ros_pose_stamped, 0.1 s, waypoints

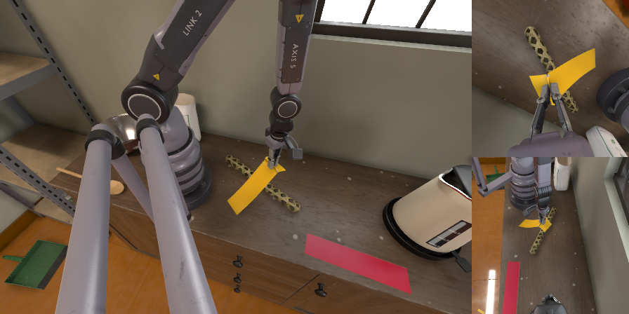R 259 -125 136, 1 -1 -100, -99 -15 0, 2. Camera 12 -427 566, 27 62 -73, 92 -40 0
pose: {position: {x: 0.2595, y: -0.1255, z: 0.1361}, orientation: {x: 0.759, y: -0.651, z: 0.004, w: 0.001}}
gripper: {position: 0.0020}

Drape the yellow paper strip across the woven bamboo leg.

pose: {position: {x: 0.2794, y: -0.0796, z: 0.1161}, orientation: {x: 0.815, y: -0.580, z: 0.000, w: 0.001}}
gripper: {position: 0.0040}
